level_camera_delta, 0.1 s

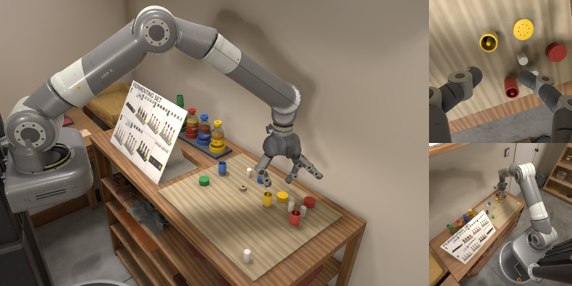R 210 656 894, 3 100 1, 97 -3 23, 48, tips 0 -37 175, 30 123 158, 0 35 178, -30 124 157. Base. Camera 796, 0 50 86, 100 -1 0

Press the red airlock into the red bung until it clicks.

R530510457500500499499t500500500i500501499m500500500r500499500 B500500500
